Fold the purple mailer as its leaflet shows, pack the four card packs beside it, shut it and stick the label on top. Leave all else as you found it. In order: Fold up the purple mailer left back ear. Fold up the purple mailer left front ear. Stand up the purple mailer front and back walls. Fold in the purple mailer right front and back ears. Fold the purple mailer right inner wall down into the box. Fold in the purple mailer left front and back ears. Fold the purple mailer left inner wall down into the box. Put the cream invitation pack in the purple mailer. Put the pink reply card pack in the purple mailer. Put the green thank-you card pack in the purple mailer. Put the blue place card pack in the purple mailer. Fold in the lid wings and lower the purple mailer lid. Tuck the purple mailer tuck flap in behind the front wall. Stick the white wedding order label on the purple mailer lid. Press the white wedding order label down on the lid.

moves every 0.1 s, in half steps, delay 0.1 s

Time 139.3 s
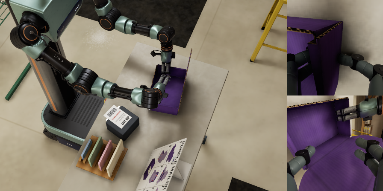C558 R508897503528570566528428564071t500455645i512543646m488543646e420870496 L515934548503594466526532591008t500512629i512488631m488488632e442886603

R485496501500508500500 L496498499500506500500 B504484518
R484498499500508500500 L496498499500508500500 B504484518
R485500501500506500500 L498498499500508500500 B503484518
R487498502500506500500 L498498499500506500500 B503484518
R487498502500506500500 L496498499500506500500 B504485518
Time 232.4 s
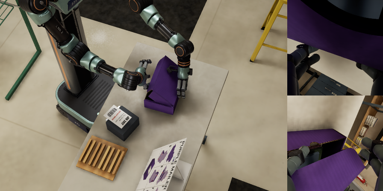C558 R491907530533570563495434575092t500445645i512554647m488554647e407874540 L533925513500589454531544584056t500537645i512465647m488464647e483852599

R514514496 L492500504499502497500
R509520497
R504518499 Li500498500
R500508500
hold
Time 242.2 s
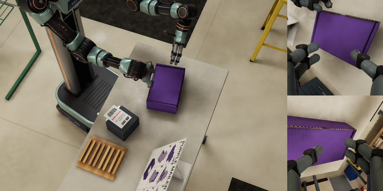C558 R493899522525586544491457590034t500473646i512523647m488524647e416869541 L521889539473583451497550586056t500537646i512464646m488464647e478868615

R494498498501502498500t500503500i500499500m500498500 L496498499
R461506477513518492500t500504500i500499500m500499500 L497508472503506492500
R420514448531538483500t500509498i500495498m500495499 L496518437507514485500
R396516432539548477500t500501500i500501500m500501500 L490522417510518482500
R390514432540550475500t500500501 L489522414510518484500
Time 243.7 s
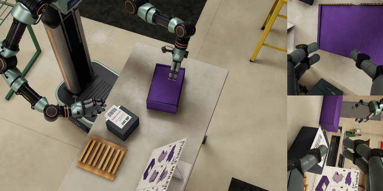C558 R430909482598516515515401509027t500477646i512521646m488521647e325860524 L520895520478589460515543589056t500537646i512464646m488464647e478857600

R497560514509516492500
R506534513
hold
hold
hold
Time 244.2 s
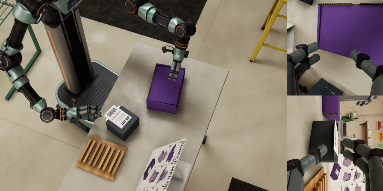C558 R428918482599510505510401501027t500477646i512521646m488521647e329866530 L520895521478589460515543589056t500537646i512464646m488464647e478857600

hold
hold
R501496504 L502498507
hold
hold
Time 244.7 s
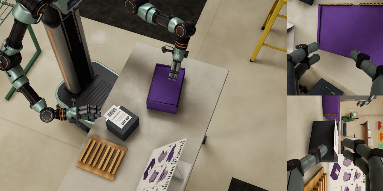C558 R428918482599510505510401501027t500477646i512521646m488521647e329866530 L520895521478589460515543589056t500537646i512464646m488464647e478857600

hold
R511498506
R522500510500502500500
R526500511
R525500513500502500500
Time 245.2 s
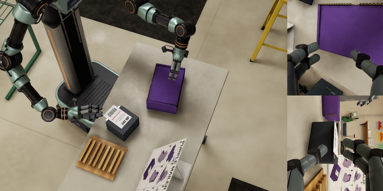C558 R431919483599510505510401501027t500477646i512521646m488521647e331868531 L520895521478589460515543589056t500537646i512464646m488464647e478857600

R526498511500504500500
R526500511
R524500510500502500500
R522500510500504500500
R515498507
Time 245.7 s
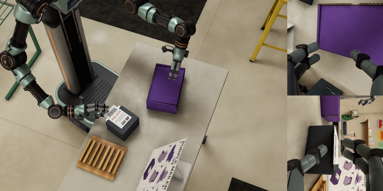C558 R438919485599510502510401500027t500477646i512521646m488521647e334871535 L520895521478589460515543589056t500537646i512464646m488464647e478857600

R505498504500500500500
hold
hold
hold
Rt500505500i500497500m500496500
Rt500506500i500496500m500495500
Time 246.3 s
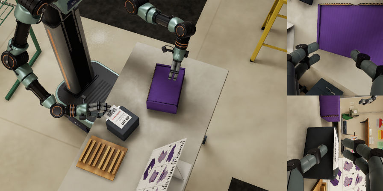C558 R440919486599510502510401500026t500477646i512521646m488521647e335872535 L520895521478589460515543589056t500537646i512464646m488464647e478857600

Rt500506500i500496500m500495500
Rt500506500i500496500m500495500
Rt500506500i500496500m500495500
Rt500506500i500496500m500495500
Rt500506500i500496500m500495500
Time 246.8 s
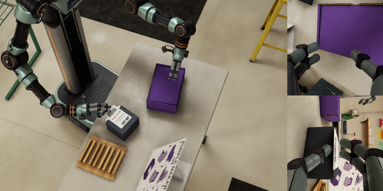C558 R440919486599510502510401500010t500487646i512515646m488514647e335872535 L520895521478589460515543589056t500537646i512464646m488464647e478857600

Rt500506500i500496500m500495500
Rt500505500i500496500m500495500
Ri500496500m500495500
Ri500496501m500498500
Ri500495500m500499499
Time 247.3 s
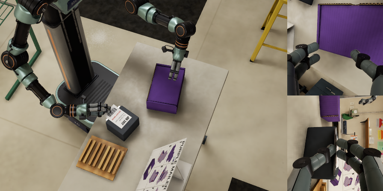C558 R440919486599510502510401500000t500493646i512510647m488509647e335872535 L520895521478589460515543589056t500537646i512464646m488464647e478857600

Rt500505498i500498499m500496498
Rt500511494i500495496m500491496
Rt500516492i500491495m500488495
Rt500516492i500489495m500487495 L499498502
R498490506502500501500 L496502492
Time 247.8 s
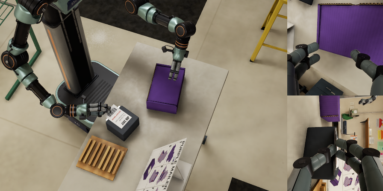C558 R440919486599510502510401500000t500495645i512509646m488508647e335872535 L520895521478589460515543589056t500537646i512464646m488464647e478857600

R496484505501500503500 L495506484499502502500
R496478507501500504500
R496472507503500505500 L498498499500500500500
R499460502503500503500t500512494i500491497m500490496
R507450498t500510495i500493497m500492496 L499498504
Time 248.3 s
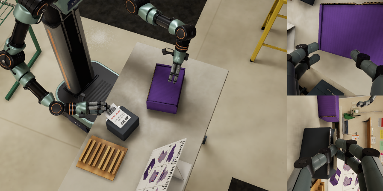C558 R439915486599513501513401498000t500496645i512508646m488506647e331869534 L520896518477589461516543589056t500537646i512464646m488464647e479855599

R518440497503498503500
R528440503503496503500
R552452520501490503500
R576468536501484503500
R592480548501480503500
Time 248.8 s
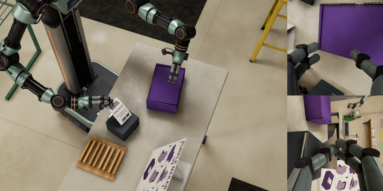C558 R449901488598516507516401496000t500496645i512509646m488507647e332868530 L519896518477589461516543589056t500537646i512464646m488464647e479855599

R595488551501478503500t500511494i500491496m500491496
R593490550499478502500t500513493i500490495m500490495
R593490550499478502500t500514493i500489495m500489495
R591492549501478503500
R594490553501476503500
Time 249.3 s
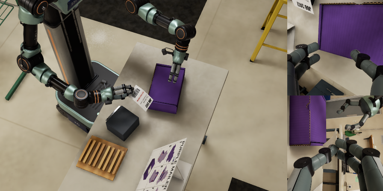C558 R475898502595517527518402499000t500496645i512507645m488506646e360881536 L520896518477589461516543589056t500537646i512464646m488464647e479855599

R592490552499478502500
R591490549499478502500
R581498542501480504500
R567510533501486504500
R540524520501492504500
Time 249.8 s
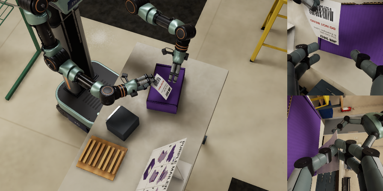C558 R499897514587518545520402502000t500496645i512507645m488506646e388880538 L520896518477589461516543589056t500537646i512464646m488464647e479855599

R516532508501496504500t500511494i500493497m500491496
R502520501501500504500t500510495i500494498m500493497
R499504502t500509495
hold
hold
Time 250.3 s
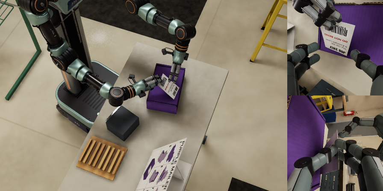C558 R503903516586520548523403501000t500496645i512508646m488506646e391879538 L520896518477589461516543589056t500537646i512464646m488464647e479855599

hold
hold
R498498499 L499498502
R498500499 L500498500
hold
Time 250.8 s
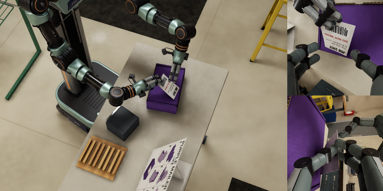C558 R503903516586521547523403501000t500496645i512508646m488506646e391879538 L520896518477589461516543589056t500537646i512464646m488464647e479855599

hold
hold
R497492501498498499500
R497488501498496499500
R499490502501486498500
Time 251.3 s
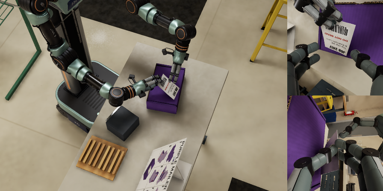C558 R503902516585521548522403502000t500496645i512508646m488506646e392879537 L520896518477589461516543589056t500537646i512464646m488464647e479855599

R500494500503478499500
R501494496504474499500
R501496498504476499500
R500496500502486501500
hold
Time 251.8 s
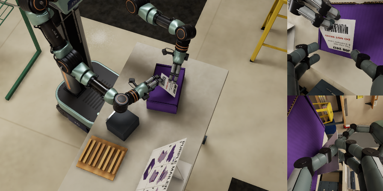C558 R503901515575518564521402503000t500496645i512508646m488506646e400873528 L520896518477589461516543589056t500537646i512464646m488464647e479855599

R497496503500498500500
hold
hold
R501506503 L498508487499500502500
R501512503499500502500 L497516472497500503500
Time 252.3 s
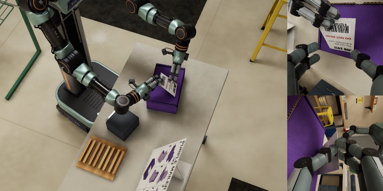C558 R503901515574518565521402504000t500496645i512508646m488506646e401873528 L520896518477589461515543589056t500537646i512464646m488464647e479854598

R499516502 L497518465
R499516504499502502500 L498518468496498501500
R499514504501502509500 L496520473494498498500
R497514503503500516500 L496522482
R497512501505500523500 L497524491
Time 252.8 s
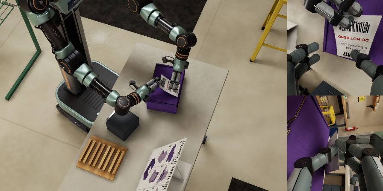C558 R503906516573522565526404503000t500496645i512508646m488506646e402872528 L519903509476587458514546587056t500537646i512464646m488464647e482848595

R497512501507500530500 L497524497
R497510503508500534500 L497524501
R497510503508500534500 L497524503
R497506503504500520500 L496520505499498497500
L496518505497500495500
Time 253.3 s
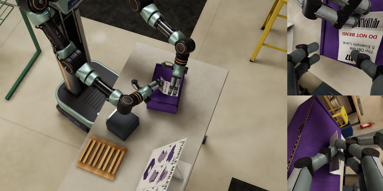C558 R503910516566535567550413497000t500496645i512508646m488506646e404871527 L519909507476587458515546587056t500537646i512464646m488464647e483846594

L496516505
L496518505499500497500t500501500
L496524505499500497500
R502500501t500510495i500492496 L497528503t500504501
Rt500509496i500492497m500494498 L497526503t500507501
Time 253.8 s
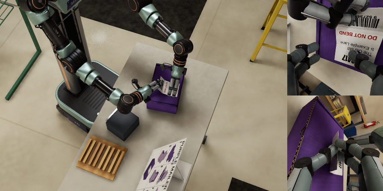C558 R502910516565537567552415497000t500496645i512508646m488506646e405870526 L519913508480588457516547587050t500531644i512464646m488464647e482847595

hold
hold
L496520501497500501500t500511503
L496520501t500512503
Lt500514504
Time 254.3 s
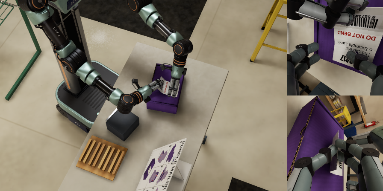C558 R502910516565537567552415496000t500496645i512508646m488506646e405870526 L519913508481588457516546587048t500529642i512464646m488464647e482848595

Lt500515504
Lt500516504
R504502499 Lt500517504
R505502497 Lt500518504
Lt500520504
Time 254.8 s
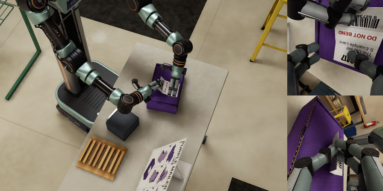C558 R502910516565537567552415496000t500496645i512508646m488505646e406869526 L519913508481588457516546587050t500531644i512464646m488464647e482847594

Ri500492496 Lt500521503
Lt500522503
Rm500495498 L496528505
Rt500505498i500496498m500497499 Lt500522502
Rt500499500i500500501m500499500 Lt500522502
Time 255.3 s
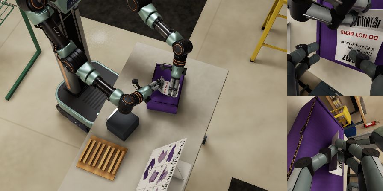C558 R502910516565537567552415496000t500496645i512508646m488505646e406869526 L519912507481588457516547587052t500533645i512464646m488464647e482847594

Rt500498500i500502500m500502500 Lt500523501
Rt500497500i500503500m500503500
Rt500496500i500505500m500504500 Lt500523501
Rt500490500i500508500m500508500
Rt500486499i500509500m500510500
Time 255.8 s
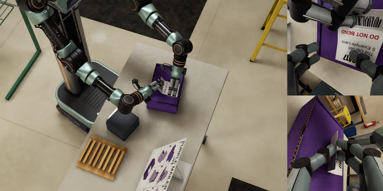C558 R502910516565537567552415497002t500491646i512512646m488509646e406869526 L519912507481588456516547587053t500534645i512464646m488464647e482847594

Rt500487499i500505500
Rt500490499
hold
Rt500498500 Lt500523500
Rt500501500
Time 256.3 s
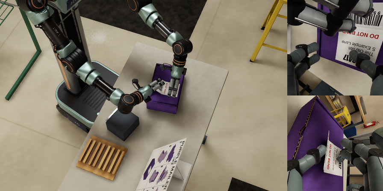C558 R502910516565537567552415496025t500475645i512518646m488518647e406869526 L519912507481588456516547587053t500534645i512464646m488464647e482847594

Rt500502500
Rt500503500
Rt500503500
R501502498t500504500
R493500502
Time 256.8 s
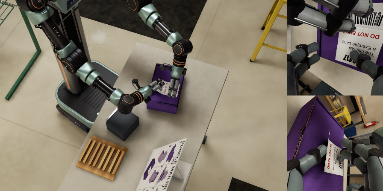C558 R502910516565537567552415496023t500478645i512518646m488518647e406869526 L519912507481588456516547587054t500535644i512464646m488464647e482847594

R484500503t500503500
R479498506502500501500t500504500 Lt500522502
R477496507t500506499
R472496509
R470496509t500506498 Lt500521502
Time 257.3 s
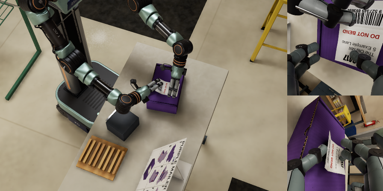C558 R499911516565537566552415496022t500478647i512518646m488518647e401873528 L519912507481588457516546587054t500535644i512464646m488464647e482847594

R472496508t500506497
R475496506
R480500504501500503500t500499500
R486500504
R492502504t500497501
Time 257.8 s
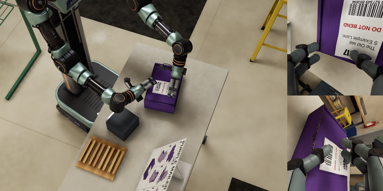C558 R493910518565537567553415496017t500484644i512518646m488518647e396875530 L519912507481588456516547587054t500535645i512464646m488464647e482847594

hold
Lt500521501
hold
hold
R504496501498498499500 L497528509t500521502
R506478502484492499500 L497510508498500506500
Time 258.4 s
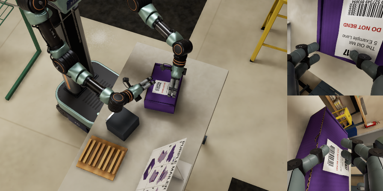C558 R491910518564537567553415496020t500481645i512518646m488518647e395876530 L519912507481588456516547587054t500535645i512464646m488464647e482847594

R511460506465484497500 L496490505493500508500
R516468510455478496500 L487484513482498511500t500518501
R519486513449474496500 L475484523470498513500t500512500
R519494513445474494500 L463488528461496514500t500505499
R519500513442476495500 L459494527460494514500t500501499
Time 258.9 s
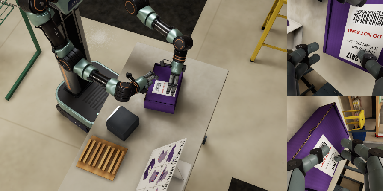C558 R496905519554559560547420537020t500481645i512518646m488518647e400875533 L516908509475578443511560579070t500551647i512464646m488464647e478856600

R518504510444478496500 L468504519470496513500t500499499
R516504508449478496500 L484512511480496510500t500497500
R512504502467486497500 L494518504489498507500t500497500
L495522503t500498500
L496524499t500497500
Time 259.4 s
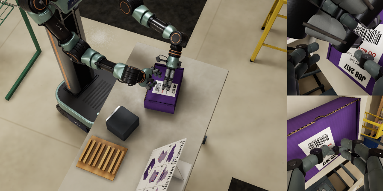C558 R500906521548578540534441573020t500481645i512518646m488518647e408874544 L511909512471563428502576565060t500541645i512464646m488464647e471868610

L496524499t500499501
R498500499 L496518499
hold
Lt500509502
Lt500510502
Lt500511502
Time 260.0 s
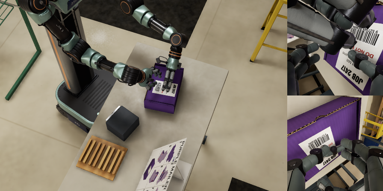C558 R499906521548578540535441573020t500481645i512518646m488518647e408874544 L511911512471563428502576565051t500532645i512464646m488464647e471868610

Lt500512502
hold
Lt500513501
R498500499 Lt500513501
Lt500514501
hold
Lt500514501
Lt500515501
hold
R501508498 L497502503501500503500
R505524497 L499486504501500504500t500515501
R507530498 L501468517504502506500t500514501
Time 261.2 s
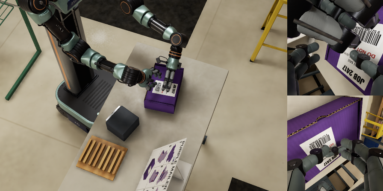C558 R499908520548578540535441573020t500481645i512518646m488518647e408874544 L511910512471563428501576565056t500537645i512464646m488464647e471868610

R502524501 L504452537510502501500
R499518504 L507442555515502494500t500498500
R497516503 L508440566516504489500t500491500
R497516503 L508440570516504489500t500490500
R497514501 L509442568514504490500t500493500
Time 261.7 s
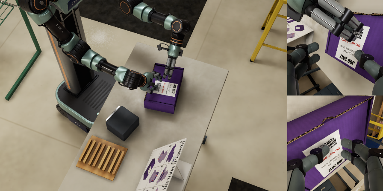C558 R500915520548578540534441573018t500483645i512518646m488518647e407874543 L513895526473573437506567574060t500541646i512464646m488464647e470870614

R497516501 L513442570511504493500
R499512504499500502500t500496502 L513444570508502496500
Rt500493503 L511456556505502497500
Rt500491504 L505478529
Rt500490504
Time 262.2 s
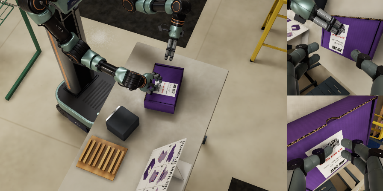C558 R500916520548578539535442574014t500487643i512518646m488518647e407874543 L516883541475578442511561578057t500537646i512464646m488464647e474872619

Rt500489504
Rt500488504
Rt500487504
Rt500486505
R499500504t500476504i500508500m500508500 Lt500508500i500492500m500491500
